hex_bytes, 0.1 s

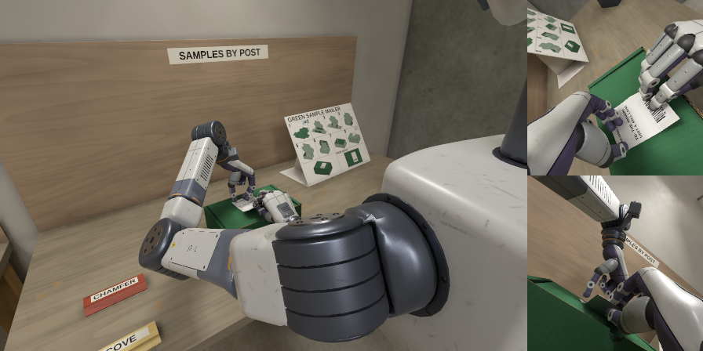R -34 405 647, -49 44 76, -23 -90 37, 0, tips 16 42 123, 22 52 125, 5 53 125, -12 49 121, -28 50 109. L -91 406 707, -14 98 -10, -80 -17 -58, 24, tips 15 -27 125, 23 -66 125, 6 -66 125, -10 -40 66, -21 -39 60. Base. Camera 508, -2 43 90, 100 5 0

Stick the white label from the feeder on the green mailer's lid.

800800800800800800FFF8008008008008008008008008008008008008008008008047FB810800800800BF7800800800800800800800800800800800800800800800800800800
